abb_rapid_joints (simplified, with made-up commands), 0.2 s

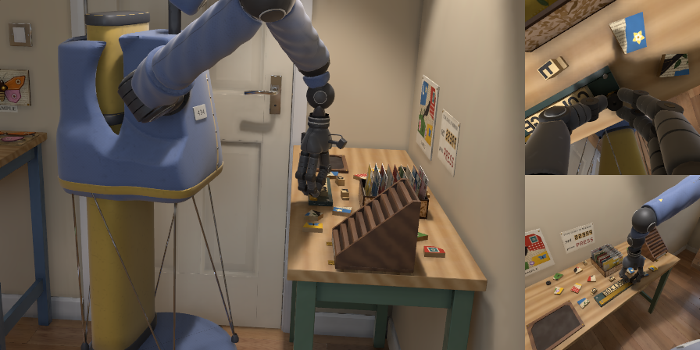R joints 128 33 -120 137 -63 16 -61, 526 -130 865, -1 0 -100, -34 -94 1, 13, tips 0 -18 175, 15 17 177, -15 17 177. Torso joints 512. Base. Camera 824 -1874 1414, -24 93 -28, 97 26 3
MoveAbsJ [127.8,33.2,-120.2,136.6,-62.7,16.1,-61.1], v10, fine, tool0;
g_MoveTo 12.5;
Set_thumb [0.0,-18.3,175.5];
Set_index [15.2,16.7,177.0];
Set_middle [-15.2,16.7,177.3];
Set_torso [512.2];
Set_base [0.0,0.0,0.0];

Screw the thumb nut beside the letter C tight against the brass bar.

MoveAbsJ [127.7,33.3,-119.9,136.6,-63.2,16.0,-36.7], v10, fine, tool0;
g_MoveTo 0.5;
Set_thumb [0.0,-2.3,168.5];
Set_index [15.2,4.7,172.0];
Set_middle [-15.2,3.7,172.3];
